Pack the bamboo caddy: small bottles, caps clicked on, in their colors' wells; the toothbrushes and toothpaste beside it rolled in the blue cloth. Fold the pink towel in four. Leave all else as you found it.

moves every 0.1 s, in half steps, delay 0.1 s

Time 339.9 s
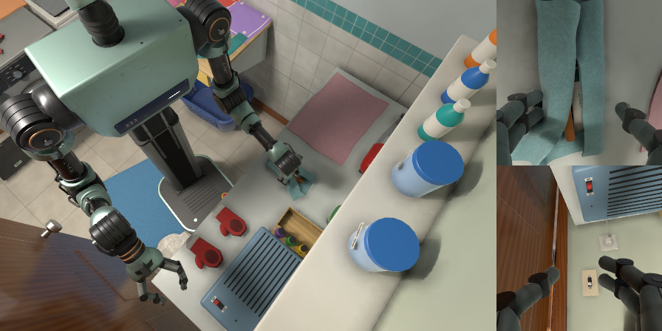C568 R450705243549564441577500564045t500468645i512531646m488530646e372715318 L547783356520595524560469574085t500552646i512450647m488450647e484716402

L512496489
L508496494
L503496497
hold
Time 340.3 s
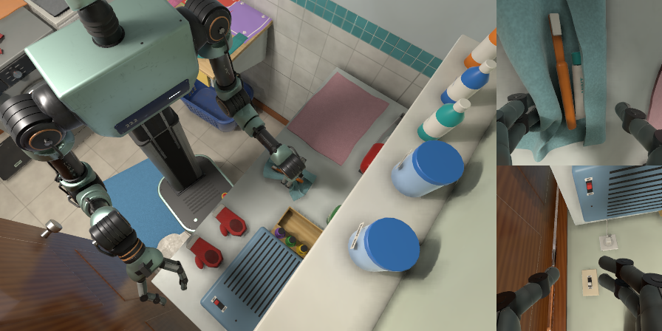C568 R450705243549564441577500564045t500468645i512531646m488530646e372715318 L550783353520595524560469574085t500552646i512450647m488450647e487715399

hold
hold
L496498502t500498500i500501500m500501500
L493496505499498502500t500496500i500504500m500504500
L489494507497496503500t500495500i500502500m500502500
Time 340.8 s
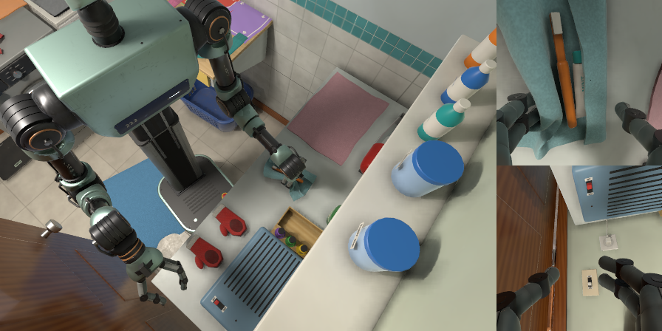C568 R450705243549564441577500564045t500468645i512531646m488530646e372715318 L550782352520595523560469574084t500551646i512450647m488450647e487715398

L489494507496496502500t500491500i500505500m500506500
L489494507496496502500t500497500i500504500
L488494508496496502500i500504500m500505500
L489494507496494502500t500501500i500505500m500505500
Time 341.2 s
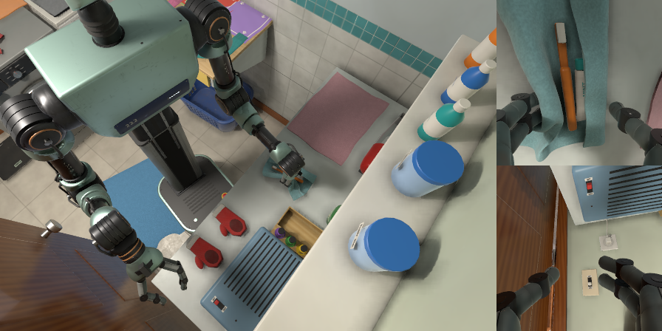C568 R450705243549564441577500564045t500468645i512531646m488530646e372715318 L548781354518596521558472576072t500544646i512455647m488455647e486715401

L492494506496496502500t500499500i500505500m500505500
L493494505496498502500t500498500i500505500m500505500
L493492505497500503500t500496500i500505500m500505500
L493492505497500503500t500495500i500505500m500505500
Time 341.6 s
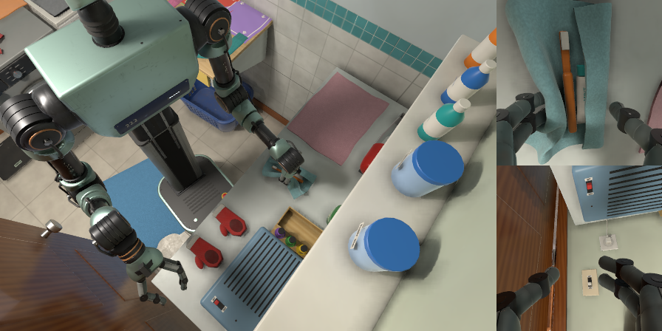C568 R450705243549564441577500564045t500468645i512531646m488530646e372715318 L546780354516597519557476579067t500544646i512460647m488460647e485716403

L493492505495500503500t500492500i500505500m500505500
L493492505495500503500t500495500i500505500m500505500
L496494505496500505500t500492500i500505500m500505500
L496494502496500505500t500495500i500505500m500505500
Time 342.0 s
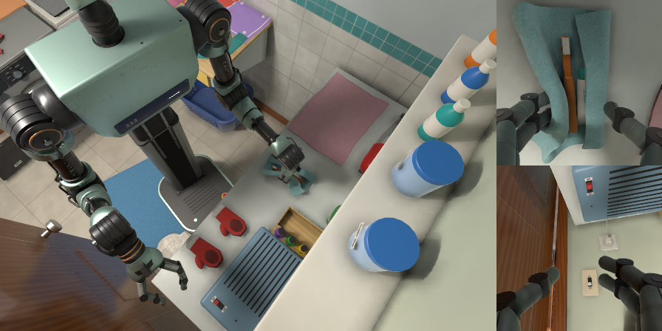C568 R450705243549564441577500564045t500468645i512531646m488530646e372715318 L545779355513598516557479579055t500537646i512465647m488465647e486716406

L496494502t500495500i500505500m500505500
L497496503496500502500t500495500i500505500m500505500
L497496503495500503500t500495500i500506500m500505500
L496494502495500503500t500495500i500506500m500505500
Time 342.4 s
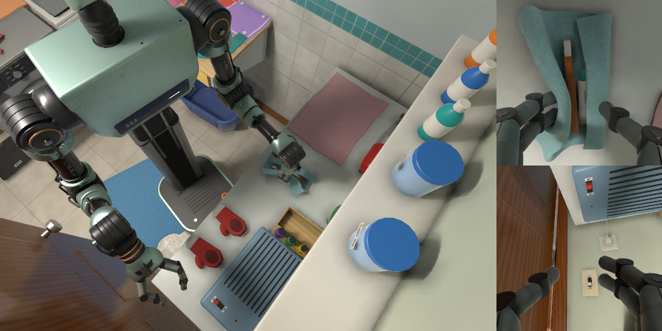C568 R450705243549564441577500564045t500468645i512531646m488530646e372715318 L544778355511599513558483580043t500531646i512470647m488471647e486716408

L496494502496500505500t500495500i500506500m500505500
L497496503496500505500t500494500i500506500m500505500
L499496502495500503500t500494500i500506500m500505500
Lt500494500i500506500m500505500
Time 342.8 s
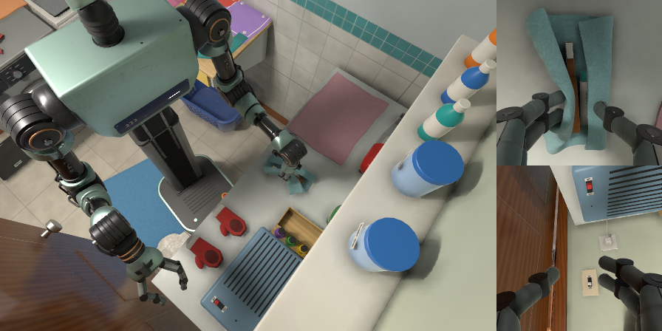C568 R450705243549564441577500564045t500468645i512531646m488530646e372715318 L544778355508599510558487580031t500525646i512477647m488476647e488715410

L497496500497500503500t500494500i500506500m500505500
L497496500496500505500t500495500i500506500m500505500
Lt500495500i500506500m500505500
L499496502496500502500t500495500i500506500m500505500
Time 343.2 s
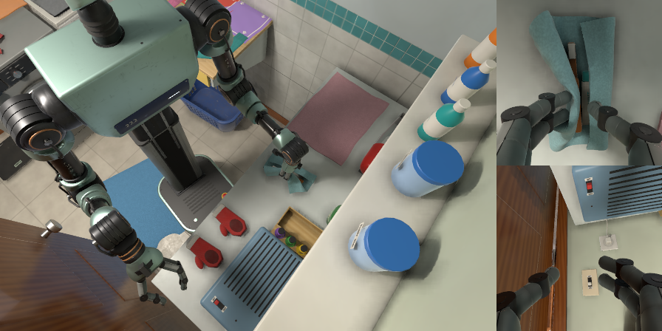C568 R450705243549564441577500564045t500468645i512531646m488530646e372715318 L544777355505600507559491581018t500518646i512484647m488482647e489715411

L497496500496500502500t500495500i500506500m500505500
L497496500497500503500t500495500i500506500m500505500
L497498500497500503500t500495500i500506500m500505500
L500498500t500495500i500506500m500505500
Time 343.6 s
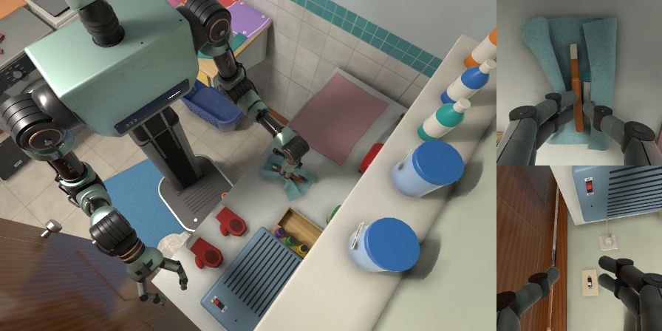C568 R450705243549564441577500564045t500468645i512531646m488530646e372715318 L543777355504600505559493581006t500512646i512490647m488487647e490715412

Lt500495500i500506500m500505500
Lt500495500i500503500m500506500
Lt500499499i500502499m500501499
Lt500494497i500505497m500505498
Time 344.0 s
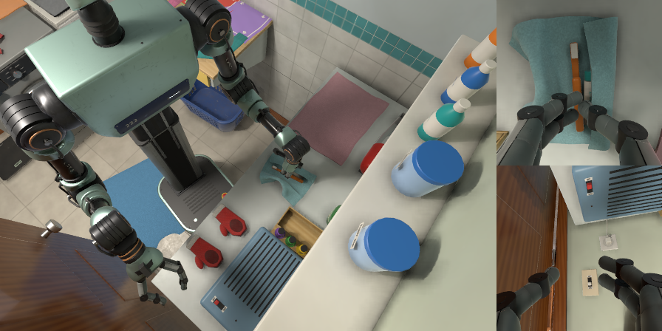C568 R450705243549564441577500564045t500468645i512531646m488530646e372715318 L544777355503600505559494581000t500507646i512496647m488493647e490715412

Lt500490495i500508496m500508497
Lt500483492i500513494m500513495
Lt500487494i500510495m500509496
L497498500499498502500t500492496i500507496m500506497
L492498501497494500500t500496498i500504498m500502499
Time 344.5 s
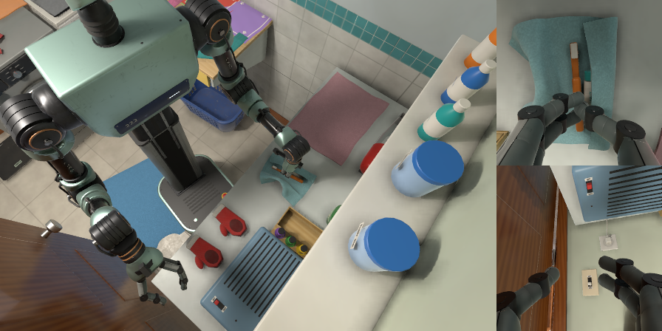C568 R450705243549564441577500564045t500468645i512531646m488530646e372715318 L544777355503600505559494581000t500503644i512498646m488497645e490715412

L485496503497490500500t500502500i500498500m500498500
L479496503497486500500t500510501i500491501m500492501
L475496502497482500500t500507501i500493501m500494501
L473498501496480502500t500510501i500490501m500491501
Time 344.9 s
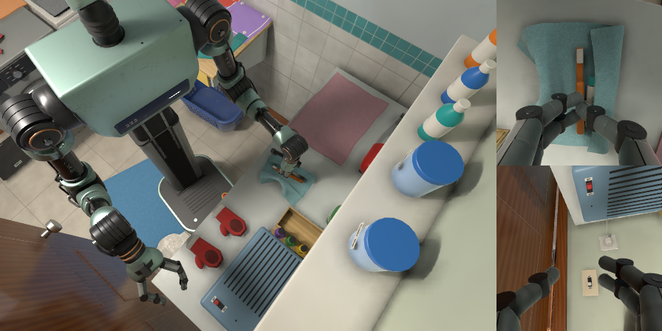C568 R450705243549564441577500564045t500468645i512531646m488530646e372715318 L541776355503600503553496585000t500505644i512495646m488494646e488715414

L472498502497478503500t500504501i500495500m500496501
L472498502496478502500t500507500i500493500m500493500
L472498502496478502500t500504500i500497500m500496500
L472498502497480500500t500506500i500494500m500494500
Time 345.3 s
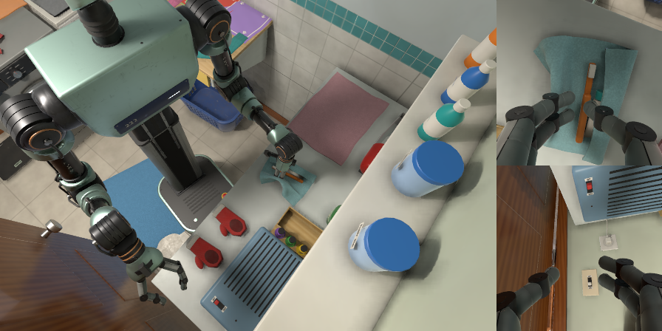C568 R450705243549564441577500564045t500468645i512531646m488530646e372715318 L535776355501600501539499592010t500514645i512487647m488487647e484715416

L472500502499480502500i500497500
L470502501499480502500t500506500i500494500m500494500
L472502500500480500500t500503500i500496500m500496500
L472504500500480500500t500505500i500494500m500494500
